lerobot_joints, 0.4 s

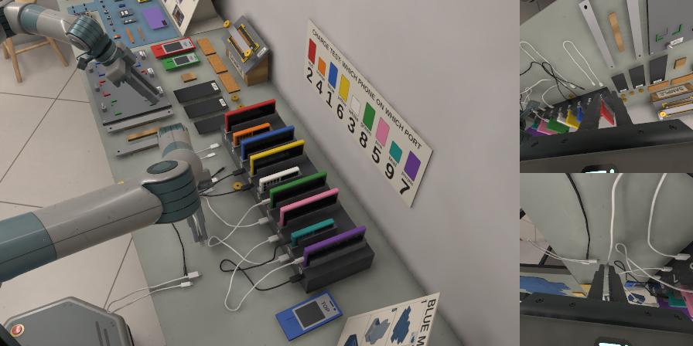R joints 91 1 -118 84 -90 103 -1, 570 -97 73, -3 -66 -75, 99 -9 4, 11. L joints 68 68 -64 129 -115 76 -136, 587 328 210, 51 -14 -85, 26 97 0, 26. Torso joints 742. Base. Camera 435 -801 1122, 26 60 -75, 92 -40 0
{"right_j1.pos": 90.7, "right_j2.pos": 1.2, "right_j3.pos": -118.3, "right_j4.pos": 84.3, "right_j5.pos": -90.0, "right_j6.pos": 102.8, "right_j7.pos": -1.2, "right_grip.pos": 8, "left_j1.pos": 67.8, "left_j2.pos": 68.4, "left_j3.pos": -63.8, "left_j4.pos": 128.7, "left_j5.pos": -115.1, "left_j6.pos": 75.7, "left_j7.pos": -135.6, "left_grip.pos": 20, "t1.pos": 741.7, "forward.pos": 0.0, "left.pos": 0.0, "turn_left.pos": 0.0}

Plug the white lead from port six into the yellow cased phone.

{"right_j1.pos": 98.1, "right_j2.pos": 10.2, "right_j3.pos": -111.2, "right_j4.pos": 98.9, "right_j5.pos": -94.0, "right_j6.pos": 94.3, "right_j7.pos": -12.7, "right_grip.pos": 0, "left_j1.pos": 67.8, "left_j2.pos": 68.4, "left_j3.pos": -63.9, "left_j4.pos": 128.6, "left_j5.pos": -115.1, "left_j6.pos": 75.8, "left_j7.pos": -135.6, "left_grip.pos": 20, "t1.pos": 741.7, "forward.pos": 0.0, "left.pos": 0.0, "turn_left.pos": 0.0}
